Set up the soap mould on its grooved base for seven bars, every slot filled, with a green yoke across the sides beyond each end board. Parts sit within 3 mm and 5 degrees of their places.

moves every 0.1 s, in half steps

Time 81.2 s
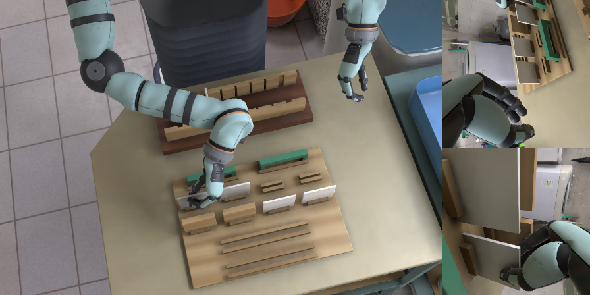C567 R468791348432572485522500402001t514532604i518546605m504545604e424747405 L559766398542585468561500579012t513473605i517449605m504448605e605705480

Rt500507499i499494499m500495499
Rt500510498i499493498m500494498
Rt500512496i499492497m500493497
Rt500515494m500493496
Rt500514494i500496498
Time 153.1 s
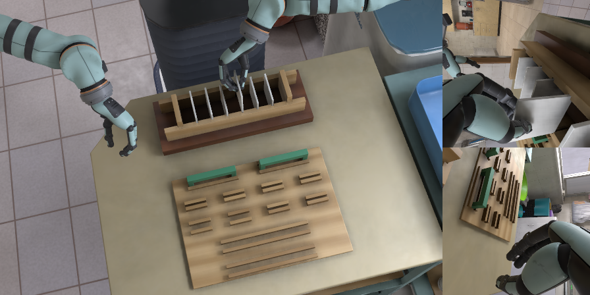C567 R430767369476585452589499454021t513522605i518556605m503556605e353709425 L493776409513580441596504526000t513468604i519456605m505455604e583733447

L502506496504500502500
hold
L501498503502500501500
hold
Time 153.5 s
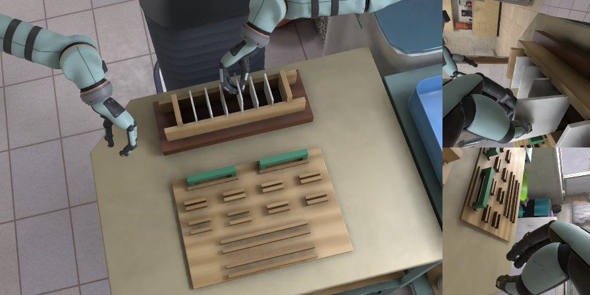C567 R430767370476585452589499454021t513522605i518556605m503556605e353709425 L494778408512581443596504526000t513468604i519456605m505455604e583733447

hold
L501512503
L501528503
L501532503
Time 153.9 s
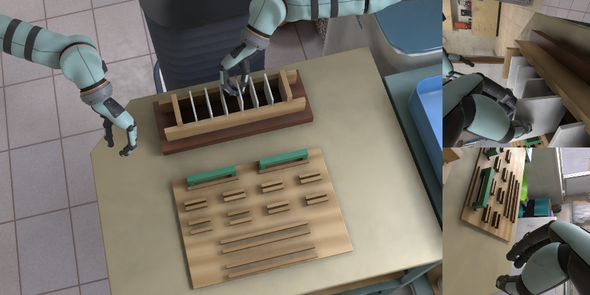C567 R430767370476585453589499454021t513522605i518556605m503556605e353709425 L494781408512581443596504526000t513468604i519456605m505455604e583735448

L501530503
L502522501
L501512503
L499504502501500498500
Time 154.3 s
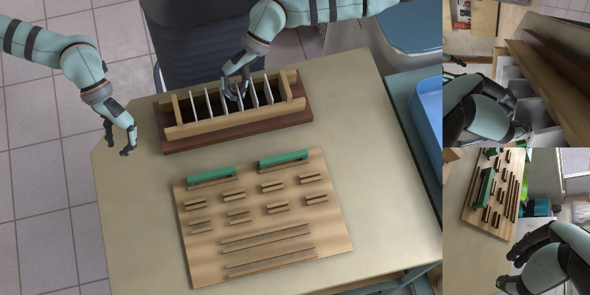C567 R430767370476585453589499454021t513522605i518556605m503556605e353709425 L494786408512581443596504526000t513468604i519456605m505455604e583739449

hold
hold
hold
Lt500499500i499500500m500501500
Lt501500500i500501500m500501500
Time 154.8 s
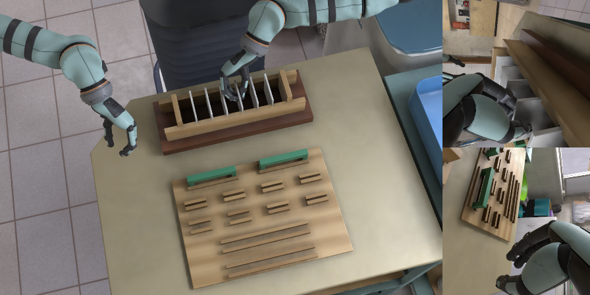C567 R430767370476585452589499454021t513522605i518556605m503556605e353709425 L494787408513581443596503526000t512468604i519456605m505455604e582739449

Lt500501500i500499500m500499500
Lt500501500i501498500m500498500
Lt500501500i500497500m500497500
Lt500502500i501497500m500497500
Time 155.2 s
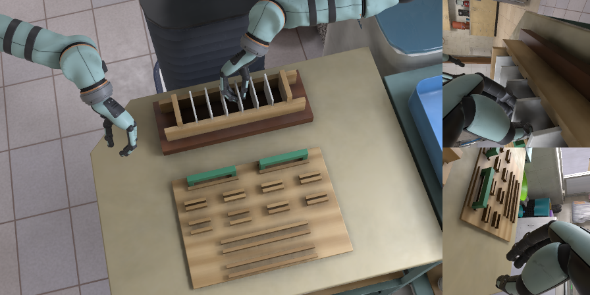C567 R430767369476585453589499454021t513522605i518556605m503556605e353709425 L494787408513581443596503526004t512470605i520454605m505453604e582739449

Lt500503500i500497500m500497500
Li499496500m500497500
Lm499497501
Li498497501
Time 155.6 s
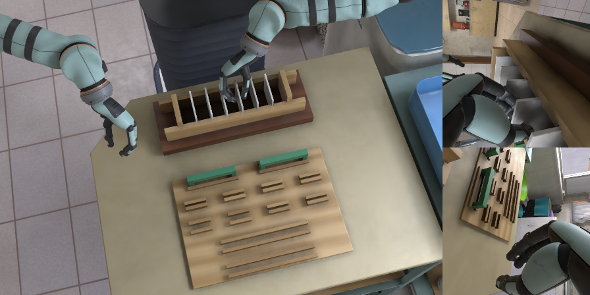C567 R430767370476585452589499454021t513522605i518556605m503556605e353709425 L494787408513581443596503526010t512473605i519450605m504449605e582739449

L501486503
L503468504
L504454497500496500500e504468486
L505448489499486502500e498470481
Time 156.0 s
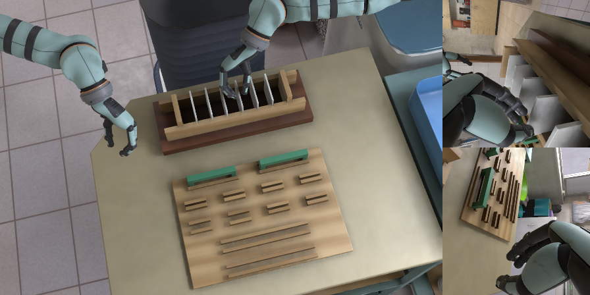C567 R430766369476585452589499454021t513522605i518556605m503556605e353709425 L494779408514581444596503529011t512473605i518448606m504449605e583735447

L506456483501476503500e491486482
L507476477502470501500
L508490473502464501500
L508496473502462501500
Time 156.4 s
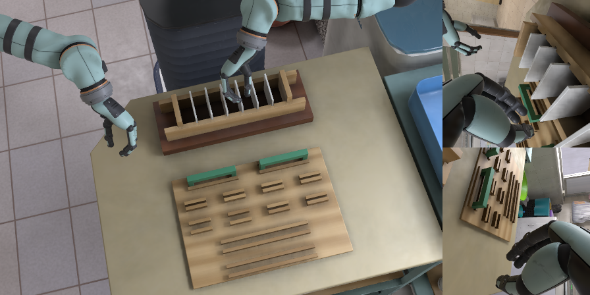C567 R430767369476585453589499454021t513522605i518556605m503556605e354709425 L496775402526583450586504551011t512473605i518448606m504449605e579735444

L508498473502464501500
L508498473501464503500
L509498471501462503500
L509498471502462501500
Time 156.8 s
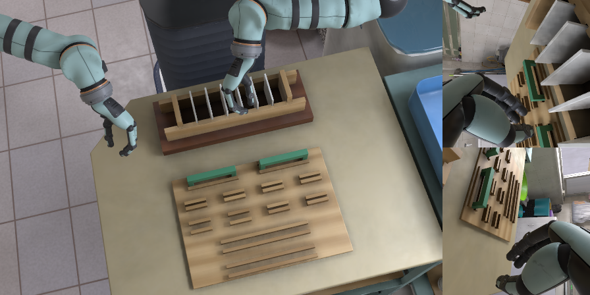C567 R430767370476585452589499454021t513522605i518556605m503556605e353709425 L498776396537584461568504573011t512473605i518448606m504449605e572741441

L509498471502464501500
L508498473500464500500e463516485
L508498473500464500500
L509496471502464501500
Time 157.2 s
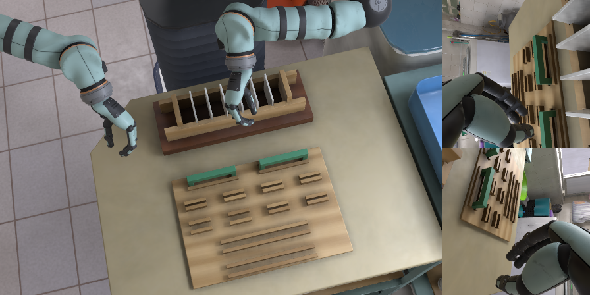C567 R430767369476585453589499454021t513522605i518556605m503556605e353709425 L500776389546585474546503589011t512473605i518448606m504449605e565745438

L509498471501464503500
L509498471499464502500
L509498471502464501500
L511498472502464501500
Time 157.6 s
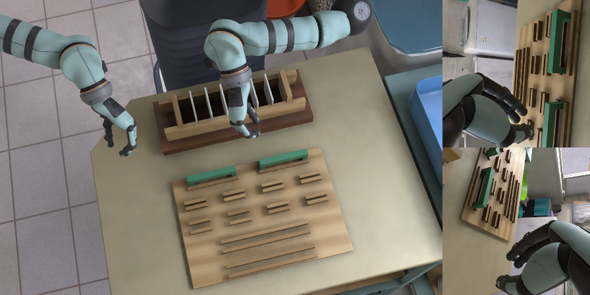C567 R430767369476585453589499454021t513522605i518556605m503556605e353709425 L502776383550586489519502598011t512473605i518448606m504449605e555749436

L511498472500464500500e459508489
L511500472499464502500e459504489
L512504470501464503500e459502489
L513512468502464501500e457498489
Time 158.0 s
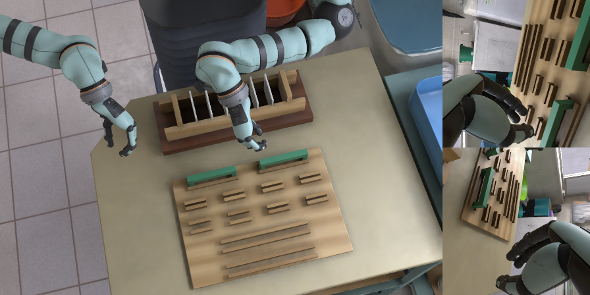C567 R430767369476585452589499454021t513522605i518556605m503556605e354709425 L505777376550586505491500600011t512473605i518448606m504449605e546751434

L510524469500470500500
L507538475499482502500
L508542484499492502500
L506536492
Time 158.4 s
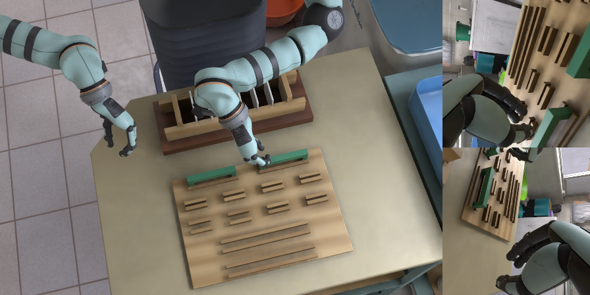C567 R430767369476585453589499454021t513522605i518556605m503556605e354709425 L506786371549586512478499598011t512473605i518448606m504449605e541750433

L504522497
L502508501
hold
hold
L502496501
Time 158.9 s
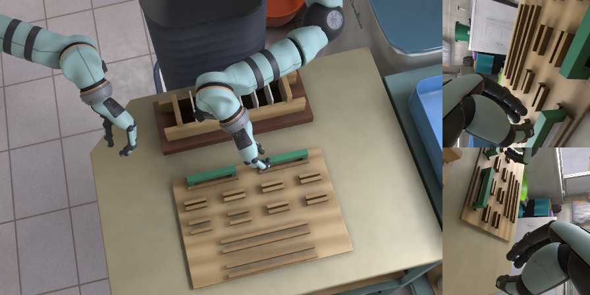C567 R430767370476585452589499454021t513522605i518556605m503556605e353709425 L506788371549587511478500598011t512473605i518448606m504449605e541750433

hold
L501500503t500505500i500496500m500495500
L501508503t500507500i500493500m500492500
L501514503
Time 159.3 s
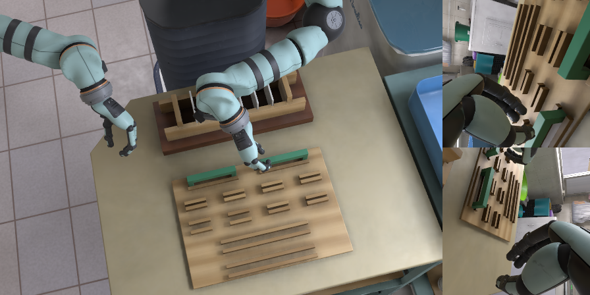C567 R430767369476585453589499454021t513522605i518556605m503556605e354709425 L506790370549587511478500598018t512476605i518445606m504445605e541750433

L501516503
L501518503
L501518503
L501516503
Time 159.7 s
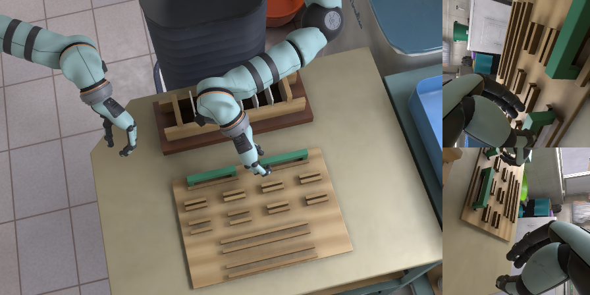C567 R430767369476585453589499454021t513522605i518556605m503556605e354709425 L506794370549587511478500598025t512480605i518441606m504441605e540751433

L501516503
L501512503
hold
L503498504
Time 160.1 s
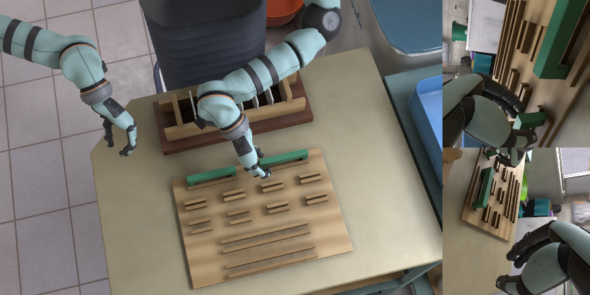C567 R430767369476585453589499454021t513522605i518556605m503556605e354709425 L506797370549587511479500598026t512480605i518441606m504441605e540752434

Le503494495
hold
hold
hold
Lt502490500i500508500m500509500
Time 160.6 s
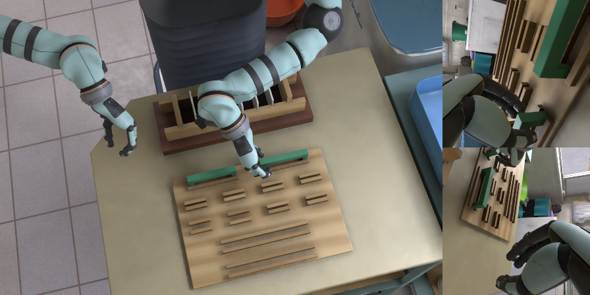C567 R430767369476585453589499454021t513522605i518556605m503556605e353709425 L506797370549587511478500598026t512480605i518441606m504441605e540751433

hold
Lt501491500i500509500m500510500
hold
Lt500494499i500507499m500507499
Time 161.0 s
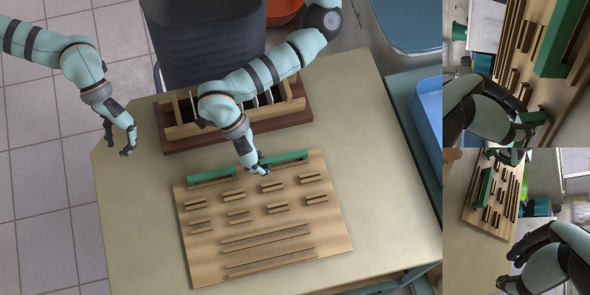C567 R430767369476585452589499454021t513522605i518556605m503556605e353709425 L506797370549587511478500598011t513473605i518449606m504449606e540751433

Lt500491498i500509498m500509498
Lt501488496m500510497
L501498503t501486496m500510496
Lt500484495m500509495
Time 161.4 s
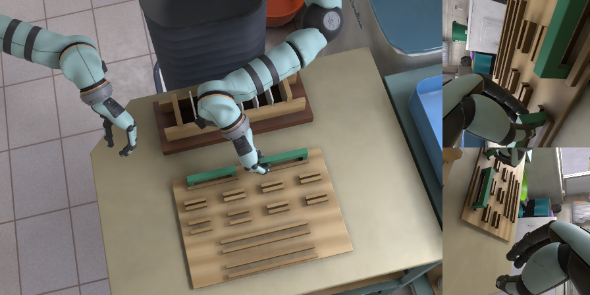C567 R430767369476585453589499454021t513522605i518556605m503556605e353709425 L506797370549587511479500598009t513474606i518452606m503452606e540751433

Lt500482494
hold
hold
L501478503
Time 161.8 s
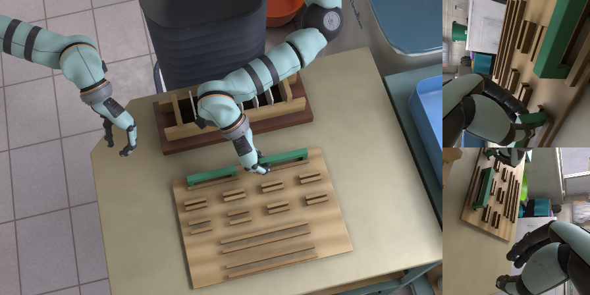C567 R430767369476585453589499454021t513522605i518556605m503556605e353709425 L506797370549587511479500598008t513473605i518452606m503452606e540751433

L501456503
L502436505500506500500
L498422508498516499500
L486420511498524499500e520476490
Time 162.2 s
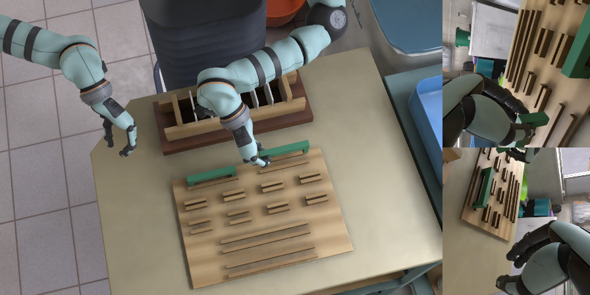C567 R430767369476585453589499454021t513522605i518556605m503556605e353709425 L506784371549587507485500599008t513473605i518451606m503452606e543750433

L474428514501530498500
L457450517501534498500
L442476519500536500500
L436488519500536500500
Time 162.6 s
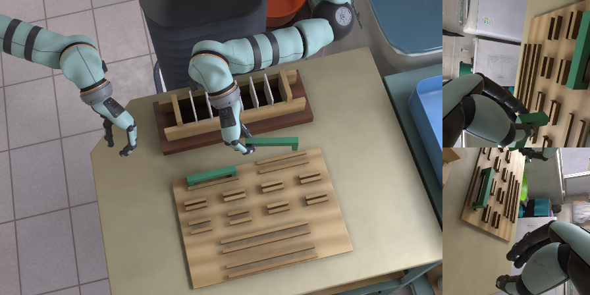C567 R430767370476585453589499454021t513522605i518556605m503556605e353709425 L497774374550586495510501600008t513473605i518451606m503452606e544745431

L435490520502536501500
L437492521502536501500
L437492521500536500500e486482487
L437492521500536500500
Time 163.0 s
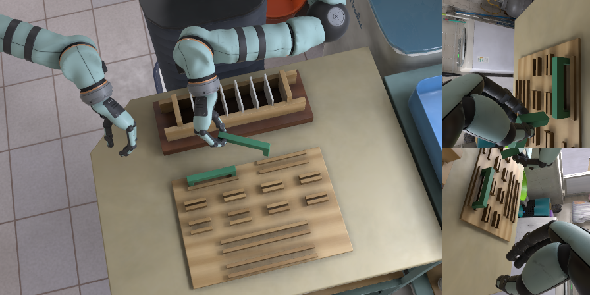C567 R430767370476585453589499454021t513522605i518556605m503556605e354709425 L482773377547586482537500593008t513473605i518451606m503452606e541743428

L437490521499536502500
L440492525499536502500
L443494528502536501500
L448494535502536501500
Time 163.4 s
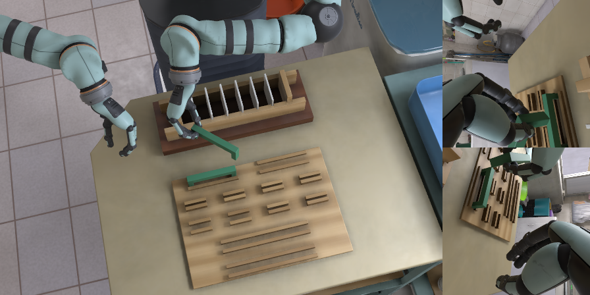C567 R430767369476585452589499454021t513522605i518556605m503556605e354709425 L468772382540586470561500580008t513473605i518451606m503452606e538740427

L453494540499536502500
L457496544499536502500
L462498548500536500500
L466500553502536501500e505492498
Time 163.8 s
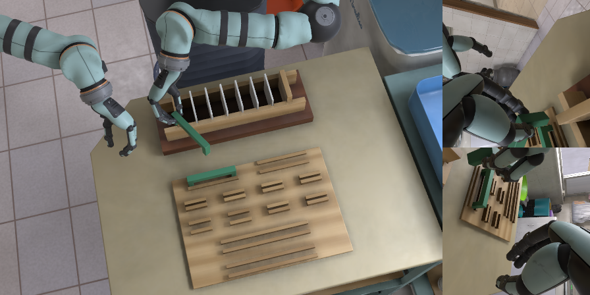C567 R430767369476585453589499454021t513522605i518556605m503556605e354709425 L458772391531586459580500560008t513473605i518451606m503452606e537740426

L469500556502536501500
L470500559500536500500
L470504559500536500500
L477510553502532501500
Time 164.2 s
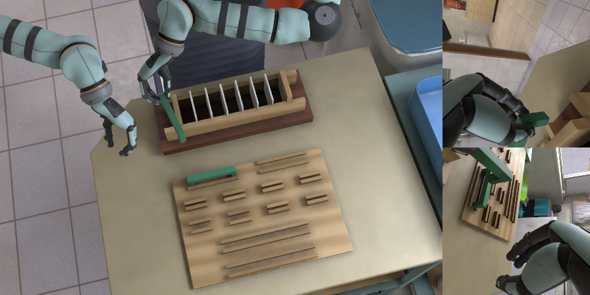C567 R430767370476585453589499454021t513522605i518556605m503556605e354709425 L450773403518586453593500536008t513473605i518451606m502452606e537739426

L487516547502526501500
L498520537502518501500
L504520524
L506510511500502500500
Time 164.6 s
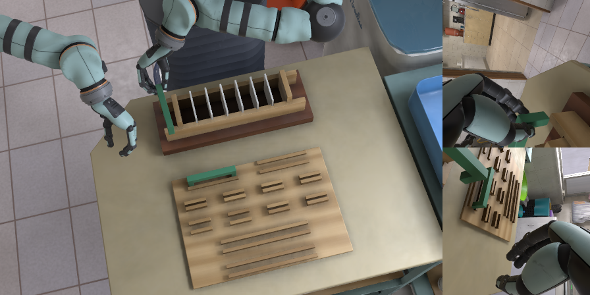C567 R430767369476585453589499454021t513522605i518556605m503556605e354709425 L448777410511587451597500522008t513473605i518451606m502452606e539742428

hold
hold
hold
L501498503
L501498503502502501500
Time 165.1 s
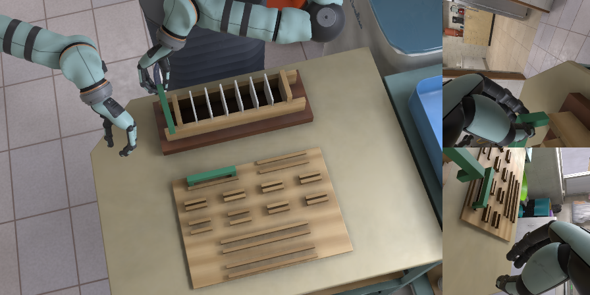C567 R430767369476585453589499454021t513522605i518556605m503556605e354709425 L448778411511587451598500522008t513473605i518451606m502452606e539742428

L504502500507508499500
L506504496513512495500
L506502496511510496500
L503502499506504501500
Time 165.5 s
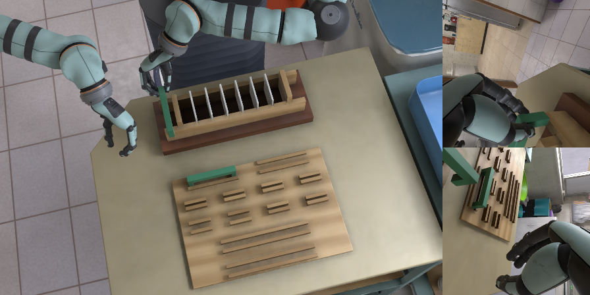C567 R430767369476585453589499454021t513522605i518556605m503556605e354709425 L449779410510590457599496515008t513473605i518451606m502452606e541739427

hold
L501500503502500501500
L501500507
L500502509
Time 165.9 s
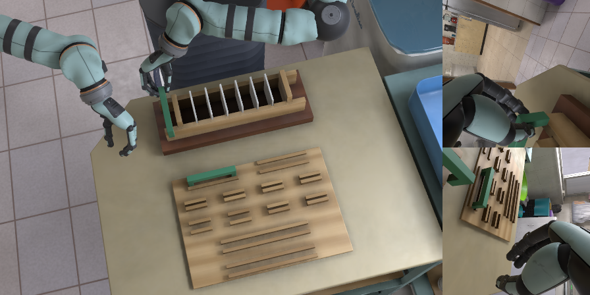C567 R430767370476585452589499454021t513522605i518556605m503556605e354709425 L449780411509590458599497515008t513473605i518451606m502452606e541740427

L500504509496500500500
L501504507492500498500
L500504504492500498500
L500506504494500499500
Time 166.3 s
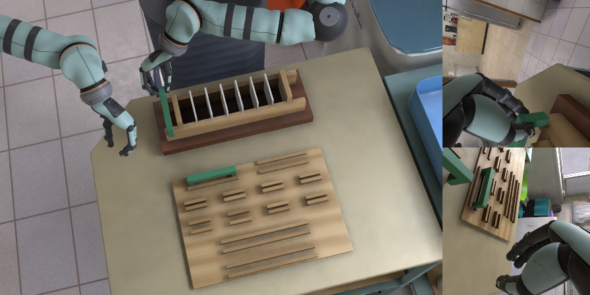C567 R430767369476585453589499454021t513522605i518556605m503556605e354709425 L449782411510588454599496515008t513473605i518451606m502452606e541741428

L501508503495500497500
L501510503495500497500
hold
hold
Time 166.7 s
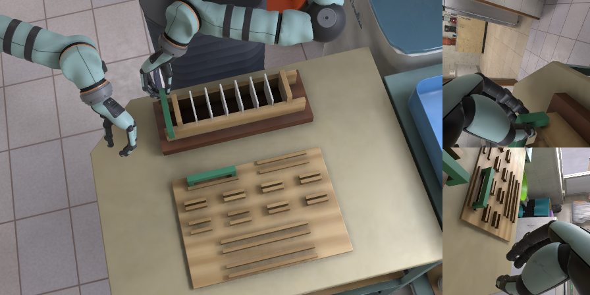C567 R430767369476585453589499454021t513522605i518556605m503556605e354709425 L449784411511587452599496515008t513473605i518451606m502452606e540743428

hold
L503506504499500502500
L503514504
L501514503499500502500
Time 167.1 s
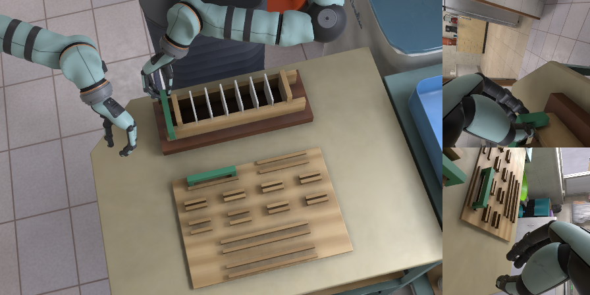C567 R430767369476585453589499454021t513522605i518556605m503556605e354709425 L449786411511587452599496515008t513473605i518451606m502452606e541744429

L501510503
hold
L502500501
hold
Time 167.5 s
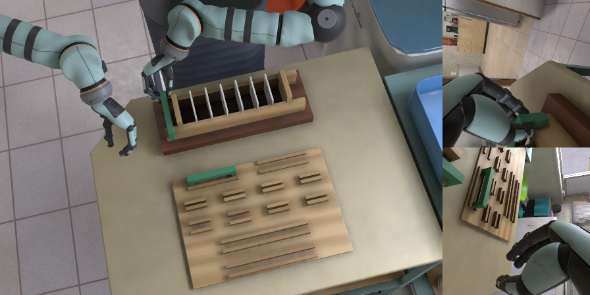C567 R430767370476585452589499454021t513522605i518556605m503556605e354709425 L449787411510587451599497515008t513473605i518451606m502452606e541745430

hold
Rt500498500i500503500m500503500 Lt498497499i500505498m501500499
Lt499499500i500502500m501500500
Rt500498500 Lt500501500i500499500m499500500
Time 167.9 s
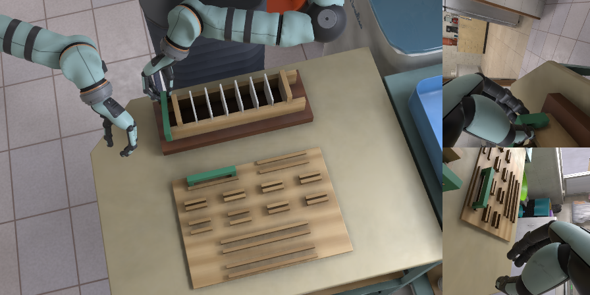C567 R430767369476585453589499454025t513521605i518558605m503558605e354709425 L449787411510587451599497515011t512475606i519451607m503451606e541745430

Li500498500m499500500
Lt501501500i500497500m499499500
Lt501501500i500497500m500498500
Lt501504499i500493499m500494499
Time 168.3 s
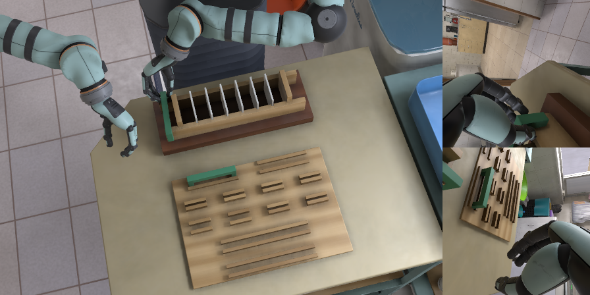C567 R430767369476585453589499454026t513520605i518559605m503559605e354709425 L449787411510587451599497515014t513476606i519448606m502450606e541745430

Lt500506499i499493499m501492499
Lt500503499
Li499498500m501497500
L500494504t500499500
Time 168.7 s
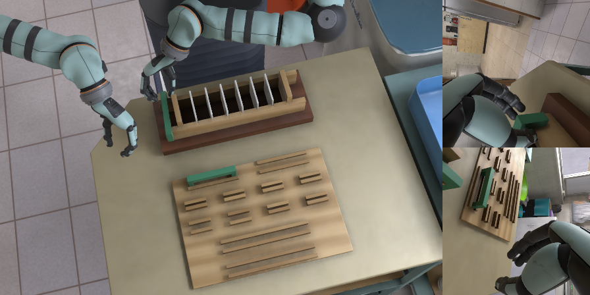C567 R430767369476585452589499454026t513520605i518559605m503559605e354709425 L449787411510587451599497515024t513480605i518442606m503443605e541745430

L499480511
L499462515
L506444511e501470483
L521434503500496500500e513460482
